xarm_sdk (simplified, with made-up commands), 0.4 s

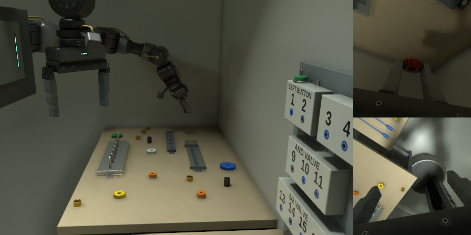R 418 -221 357, 0 0 -100, -59 -80 0, 110. L 618 644 134, 43 18 -88, -36 93 1, 30. Base. Camera 654 -881 517, -5 96 -27, 100 6 0
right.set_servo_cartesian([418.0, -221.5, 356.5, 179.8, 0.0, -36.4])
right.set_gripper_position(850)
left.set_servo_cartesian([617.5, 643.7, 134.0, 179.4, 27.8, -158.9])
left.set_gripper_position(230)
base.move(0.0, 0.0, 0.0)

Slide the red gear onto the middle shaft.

right.set_servo_cartesian([418.7, -222.3, 356.1, 179.8, 0.0, -36.4])
left.set_servo_cartesian([541.9, 566.2, 123.5, 180.0, 27.5, -186.6])
left.set_gripper_position(0)
